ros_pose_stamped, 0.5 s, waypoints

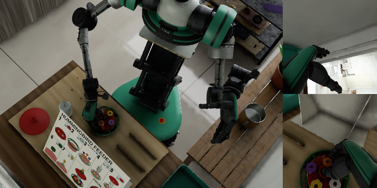R 506 -101 70, -11 48 -87, 99 -5 -15, 23, tips 15 20 125, 15 74 125, 7 43 74, -10 40 66, -21 39 59. L 530 322 673, 83 -55 10, -55 -78 31, 96, tips 15 12 123, 21 -106 124, 4 -106 125, -13 -107 122, -28 -104 102. Base. Camera 1011 224 1628, -43 -13 -89, -47 88 10
right_pose: {position: {x: 0.5056, y: -0.1006, z: 0.0702}, orientation: {x: -0.715, y: -0.651, z: -0.125, w: 0.223}}
right_gripper: {position: 0.0234}
right_thumb: {thumb_x: 0.0152, thumb_y: 0.0201, thumb_z: 0.1245}
right_index: {index_x: 0.0148, index_y: 0.0736, index_z: 0.1252}
right_middle: {middle_x: 0.0066, middle_y: 0.0433, middle_z: 0.0743}
right_ring: {ring_x: -0.0103, ring_y: 0.0399, ring_z: 0.0662}
right_little: {little_x: -0.0213, little_y: 0.0389, little_z: 0.0592}
left_pose: {position: {x: 0.5297, y: 0.3224, z: 0.6732}, orientation: {x: 0.663, y: -0.090, z: 0.670, w: 0.322}}
left_gripper: {position: 0.0960}
left_thumb: {thumb_x: 0.0150, thumb_y: 0.0120, thumb_z: 0.1231}
left_index: {index_x: 0.0211, index_y: -0.1056, index_z: 0.1242}
left_middle: {middle_x: 0.0040, middle_y: -0.1062, middle_z: 0.1253}
left_ring: {ring_x: -0.0126, ring_y: -0.1069, ring_z: 0.1215}
left_little: {little_x: -0.0281, little_y: -0.1044, little_z: 0.1022}
base: {forward: 0.0000, left: 0.0000, turn_left: 0.000}

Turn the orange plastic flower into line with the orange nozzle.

right_pose: {position: {x: 0.5060, y: -0.1008, z: 0.0693}, orientation: {x: -0.715, y: -0.651, z: -0.125, w: 0.222}}
right_gripper: {position: 0.0003}
right_thumb: {thumb_x: 0.0153, thumb_y: 0.0284, thumb_z: 0.1245}
right_index: {index_x: 0.0148, index_y: 0.0653, index_z: 0.1253}
right_middle: {middle_x: 0.0066, middle_y: 0.0434, middle_z: 0.0741}
right_ring: {ring_x: -0.0104, ring_y: 0.0400, ring_z: 0.0663}
right_little: {little_x: -0.0210, little_y: 0.0388, little_z: 0.0592}
